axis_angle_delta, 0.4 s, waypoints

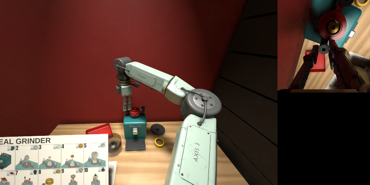R 683 263 221, 0 0 -100, -73 -68 0, 24. Base. Camera 242 30 578, 83 29 -47, 33 -94 0

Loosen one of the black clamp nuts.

position: 0.0 0.0 0.1; rotation: 0.00 0.00 1.00 54.7; gripper: 1.5
base: 0.0 0.0 0.0
